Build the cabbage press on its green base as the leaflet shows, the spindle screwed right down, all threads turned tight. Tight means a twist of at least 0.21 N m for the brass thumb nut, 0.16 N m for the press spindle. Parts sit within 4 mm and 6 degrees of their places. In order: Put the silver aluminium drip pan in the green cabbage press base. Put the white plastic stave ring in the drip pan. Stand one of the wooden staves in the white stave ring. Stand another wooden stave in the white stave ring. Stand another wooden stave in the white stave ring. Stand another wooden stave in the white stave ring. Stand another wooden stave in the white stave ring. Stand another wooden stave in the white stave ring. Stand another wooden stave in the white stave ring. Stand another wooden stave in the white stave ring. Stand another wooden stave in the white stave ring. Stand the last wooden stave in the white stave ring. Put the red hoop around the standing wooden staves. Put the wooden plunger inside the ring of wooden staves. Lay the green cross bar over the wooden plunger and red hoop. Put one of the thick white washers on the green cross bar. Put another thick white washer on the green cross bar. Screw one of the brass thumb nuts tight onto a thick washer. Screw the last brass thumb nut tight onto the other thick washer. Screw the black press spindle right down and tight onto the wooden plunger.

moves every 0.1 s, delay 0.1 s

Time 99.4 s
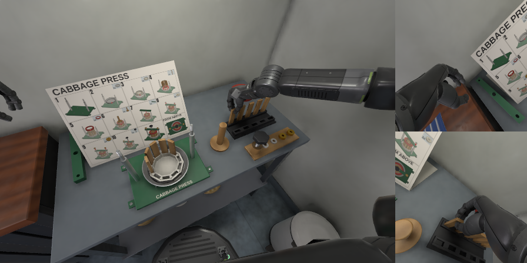C551 R536616374500600500457500590006t515535625i524556626m507557626r490541566l479539560e606543305 L368579330500600500524500403029t515475624i523431625m506431625r490460566l479461560e362545230 E491549

Rt501513496i499496498m499497498r500500498l500500498
Rt502521493i498493497m499494497r500500497
Rt503521492i498491496m500492496l501500497
Ri498490496m500491495r500500497
Rr500500497l501501498
Rm499491496r500500497l501500498
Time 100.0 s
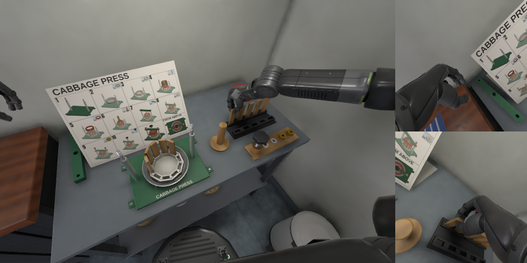C551 R536617374500600500457500590003t515538624i524556625m507557625r490540562l479540556e606543305 L368579330500600500524500403029t515475624i523431625m506431625r490460566l479461560e362545230 E491549

R501497500r500500497l500500498
R501487500
R501475500500499500500t502518493r500501497l500500498
R500462499500495500500
R500453499499490500500l500501498
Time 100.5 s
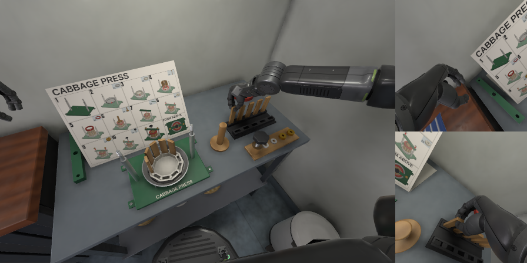C551 R536611374500600500456500590004t515538624i524556625m507557625r491541558l479540553e607540304 L368579330500600500524500403029t515475624i523431625m506431625r490460566l479461560e362545230 E491549

R501443499499485500500r499501498
R499437498500481500500e503482493
R492436495500478501500e498482497
R482441492500475500500r500501499l500501499
R466454486500474500500
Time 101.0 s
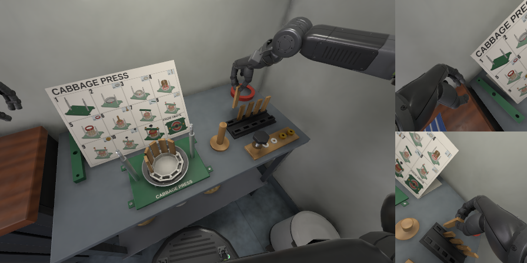C551 R534582373500600500432500573004t515538624i524556625m507557625r490542556l478541552e607532302 L368578330500600500524500403029t515475624i523431625m506431625r490460566l479461560e362545230 E491549

R453469481500474500500
R445485476499476500500e472492519
R443494473499478500500e471492518
R444498467500479500500
R448499461500479501500
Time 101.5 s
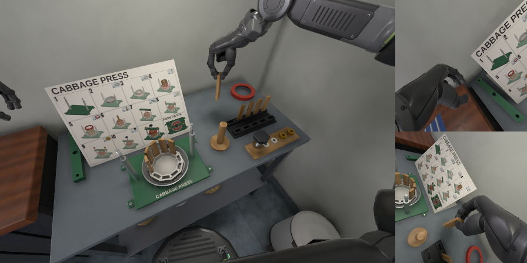C551 R510571362501600499408501539004t515538624i524556625m507557625r490543556l478542551e594528310 L368578330500600500524500403029t515475624i523431625m506431625r490460566l479461560e362544230 E491549

R454500454500479501500
R460500449500479501500
R465502445500478500500e484497507
R470507444499478500500e485500507
R475520451499477500500e483509510
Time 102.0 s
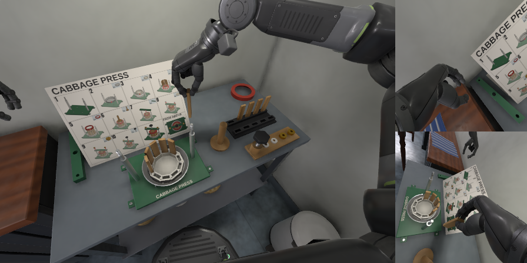C551 R489572339501600500400501503004t515538624i524556625m507557625r490543556l478542551e585528315 L369578330500600500524500403029t515475624i523431625m506431625r490460566l479461560e362545230 E491549

R481535459499475500500e484520512
R488547475500476501500
R496553488500479501500
R500550497500483501500
R501543499500486500500e491528506
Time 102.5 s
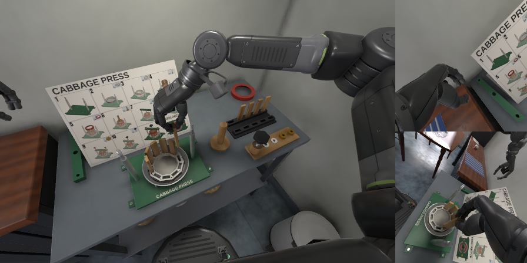C551 R482592324501600500406501465004t515538624i524556625m507557625r490543556l478542551e579542320 L369578330500600500524500403029t515475624i523431625m506431625r490460566l479461560e362545230 E491549

R501532499500491500500e492518504
R501523499500495500500
R501512499500498500500
hold
hold
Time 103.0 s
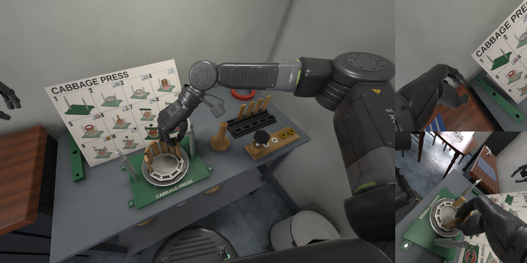C551 R481604324501600500411501454004t515538624i524556625m507557625r490543556l478542551e576548321 L369578330500600500524500403029t515475624i523431625m506431625r490460566l479461560e362544230 E491549

hold
R502504500500504502500
R503509500500507503500
R503513499500506503500
R502513499t502514495i498492497m499493496
R501512499t501505499i499497499m500497499
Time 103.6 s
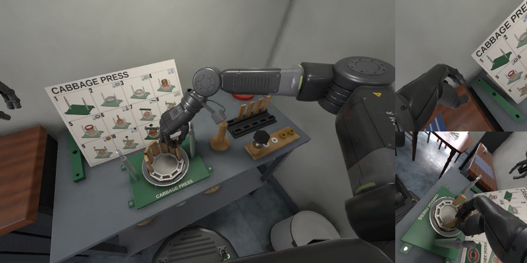C551 R482608324498600500408498460004t515538624i524556625m507557625r490543556l478542551e579550320 L369578330500600500524500403029t515475624i523431625m506431625r490460566l479461560e362544230 E491549

R501511499t500499500i500501500m500501500
R501507499t500499500m500502500
R501503499t500499500i500502500m500502500
Rt500498500i500502500m500502500
Rt500495500i500505500m500504500r500499502l500499501
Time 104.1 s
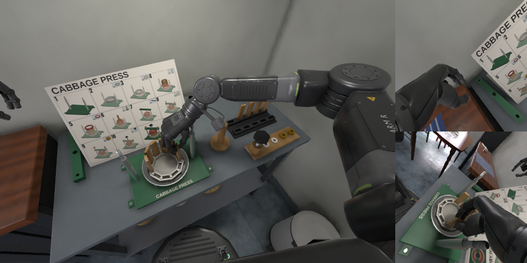C551 R482612324498600500408498460008t515535624i524558625m507559625r490543556l478542551e579552320 L369578330500600500524500403029t515475624i523431625m506431625r490460566l479461560e362544230 E491549

Rm500504500r500497503
Rr500498506l501498505
Rr500499504l501499503
R501494499i500501500r500500503l501498504
R501486499r500500502l501498503
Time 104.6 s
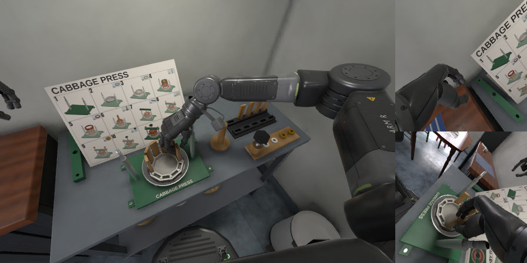C551 R482612324498600500408498460017t515531624i524563625m507564625r490540561l479540555e579552320 L369578330500600500524500403029t515475624i523431625m506431625r490460566l479461560e362544230 E491549

R501474499500503500500r500500502e503483499
R501463499500507500500r500500502l500500502e504476498
R503452500500513500500r500500502e509467495
R506443501500519500500r500500502e514461491
R517443506499523500500r500500502l500501501e522461485
